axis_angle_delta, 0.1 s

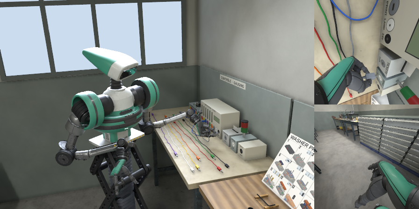R 277 -196 91, 60 0 -80, -1 -100 -1, 72, tips 15 -12 123, 15 106 124, 6 43 74, -10 40 66, -22 39 60. L 269 601 90, 99 6 -10, 11 -8 99, 5, tips 14 -32 124, 18 -60 126, 7 -45 63, -10 -43 56, -22 -41 51. Base. Camera 1170 -859 850, -67 68 -30, 72 69 -5

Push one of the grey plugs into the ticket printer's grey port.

right position: 0.0 0.0 0.0; gripper: 7.1; thumb: 0.0 0.0 0.0; index: 0.0 0.0 0.0; middle: 0.0 0.0 0.0; ring: 0.0 0.0 0.0; little: 0.0 0.0 0.0
left position: 0.7 1.3 -1.5; rotation: -0.56 -0.69 0.46 7.6; gripper: 0.0; thumb: 0.2 -1.8 -0.6; index: 0.2 1.8 -0.7; middle: 0.0 0.1 0.0; ring: 0.0 0.0 0.0; little: 0.0 0.0 0.0
base: 0.0 0.0 0.0
